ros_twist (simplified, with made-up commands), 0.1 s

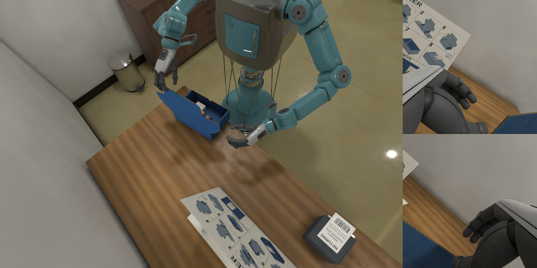R 601 -7 338, 20 15 -97, 98 3 21, 34, tips 15 23 124, 21 71 125, 4 71 125. L 567 264 184, 32 -91 -26, -94 -34 2, 34, tips 15 -22 124, 21 -71 125, 4 -72 125. Base. Camera 886 517 960, -27 -40 -88, -64 75 -14

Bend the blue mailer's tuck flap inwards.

right_twist: {linear: {x: -0.003, y: -0.008, z: -0.087}, angular: {x: 0.00, y: 0.00, z: 0.00}}
right_gripper: {position: 0.024}
right_thumb: {thumb_x: 0.000, thumb_y: 0.015, thumb_z: 0.000}
right_index: {index_x: 0.000, index_y: -0.012, index_z: 0.000}
right_middle: {middle_x: 0.000, middle_y: -0.015, middle_z: 0.000}
left_twist: {linear: {x: 0.000, y: 0.000, z: 0.000}, angular: {x: 0.00, y: 0.00, z: 0.00}}
left_gripper: {position: 0.034}
left_thumb: {thumb_x: 0.000, thumb_y: 0.000, thumb_z: 0.000}
left_index: {index_x: 0.000, index_y: 0.000, index_z: 0.000}
left_middle: {middle_x: 0.000, middle_y: 0.000, middle_z: 0.000}
cmd_vel: {linear: {x: 0.000, y: 0.000}, angular: {z: 0.00}}
